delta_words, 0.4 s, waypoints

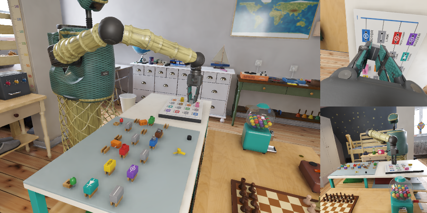R 212 333 1076, 0 100 0, -89 0 45, 22. Base. Camera 441, 2 34 94, 100 -5 0

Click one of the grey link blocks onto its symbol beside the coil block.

R right 39 down 19 away 38 ccw 12 close 22 B500500500
